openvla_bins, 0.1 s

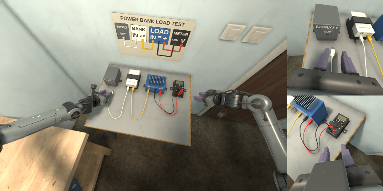R 334 6 740, -36 -9 93, 82 -50 27, 36. L -249 -18 840, 30 -36 89, 93 33 -18, 36. Base. Head 0 62. Camera 808, 0 -47 -88

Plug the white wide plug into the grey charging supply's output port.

128 128 128 128 128 128 97 127 129 128 128 128 128 97 128 128 128 128 128
